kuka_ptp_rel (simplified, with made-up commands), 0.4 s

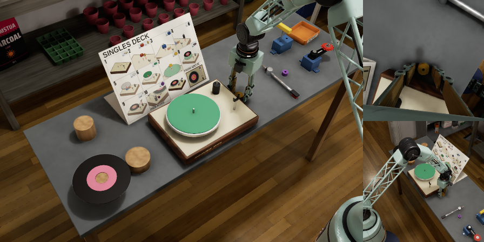R joints 7 41 104 0 35 68, 787 -95 27, 0 0 -100, -96 -26 0, 60. Torso joints 159. Camera 0 806 1207, 52 -38 -76, -58 -81 1

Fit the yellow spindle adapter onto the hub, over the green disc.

PTP_REL {A1 0.02, A2 0.07, A3 -0.08, A4 0.11, A5 0.12, A6 -0.11}
GRIP(38.3)
